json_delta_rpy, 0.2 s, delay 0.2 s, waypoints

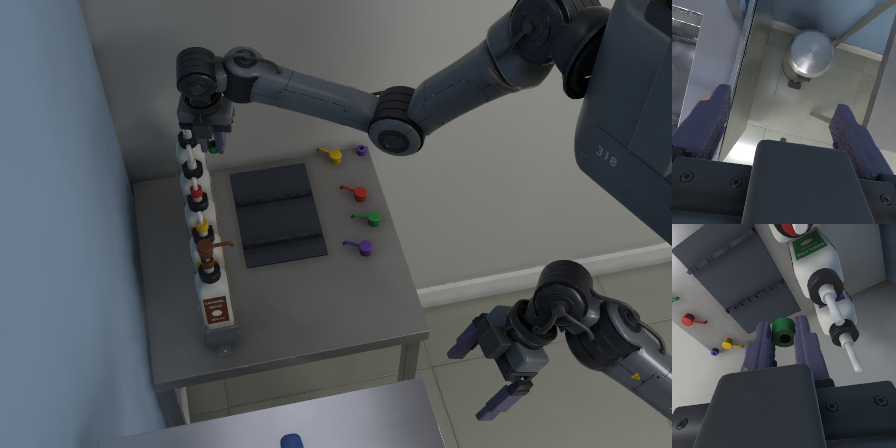R 383 -704 1046, -10 -11 -99, 76 -65 0, 22. L 350 -3 1125, 48 -15 -87, -30 -96 0, 94. Base. Camera 864 371 2243, -36 -51 -78, -81 58 0

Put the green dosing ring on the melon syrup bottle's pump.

{"right": {"position": {"x": 36.9, "y": -36.3, "z": 8.0}, "rotation": {"roll": -0.1, "pitch": 0.0, "yaw": 0.0}, "grip": 0.00}, "left": {"position": {"x": 0.0, "y": 0.0, "z": -0.1}, "rotation": {"roll": 0.0, "pitch": 0.1, "yaw": 0.0}}, "base": {"forward": 0.1, "left": 0.2, "turn_left": 0.0}}
